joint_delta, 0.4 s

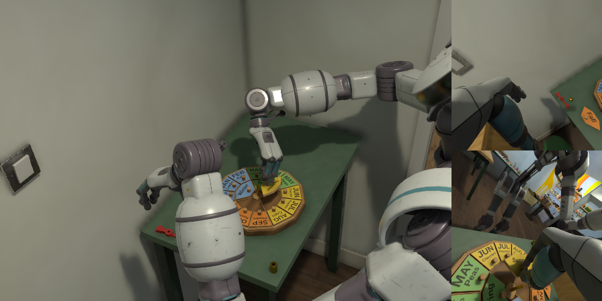R joints 76 51 -67 91 116 -86 -110, 616 -216 114, 6 25 -97, -75 65 12, 0, tips 21 43 153, 24 71 155, 9 56 79. L joints 58 27 -19 122 28 -112 32, 673 188 316, 0 0 -100, -100 0 0, 119, tips 21 14 152, 30 -130 154, 6 -130 154. Torso joints 511. Base. Camera 45 870 1205, 43 -66 -62, -86 -50 -8

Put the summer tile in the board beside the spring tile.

R496455474444474437408499t502512497i502488496m500500500 L499500500500500501500500 B500500500
